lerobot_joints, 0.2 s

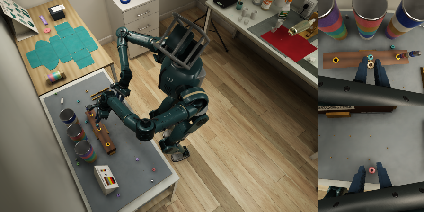R joints 90 49 -111 128 -131 58 63, 421 -118 59, 44 25 -86, 50 -87 1, 27. L joints 105 21 -104 93 -105 72 76, 567 54 183, 50 0 -87, 0 -100 0, 16. Torso joints 359. Base. Camera 408 753 1287, -17 -51 -84, -95 32 -1
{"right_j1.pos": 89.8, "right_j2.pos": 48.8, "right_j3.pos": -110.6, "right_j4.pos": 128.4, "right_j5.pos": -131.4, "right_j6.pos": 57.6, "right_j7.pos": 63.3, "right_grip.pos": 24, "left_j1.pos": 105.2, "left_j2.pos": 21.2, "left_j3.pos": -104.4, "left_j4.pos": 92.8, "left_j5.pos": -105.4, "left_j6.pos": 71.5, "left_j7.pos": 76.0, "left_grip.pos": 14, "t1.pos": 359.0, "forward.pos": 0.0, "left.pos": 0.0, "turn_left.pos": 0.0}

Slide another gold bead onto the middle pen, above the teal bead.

{"right_j1.pos": 89.7, "right_j2.pos": 48.8, "right_j3.pos": -110.6, "right_j4.pos": 128.4, "right_j5.pos": -131.4, "right_j6.pos": 57.7, "right_j7.pos": 63.4, "right_grip.pos": 24, "left_j1.pos": 105.1, "left_j2.pos": 21.0, "left_j3.pos": -104.3, "left_j4.pos": 92.3, "left_j5.pos": -105.4, "left_j6.pos": 71.4, "left_j7.pos": 75.6, "left_grip.pos": 0, "t1.pos": 359.0, "forward.pos": 0.0, "left.pos": 0.0, "turn_left.pos": 0.0}
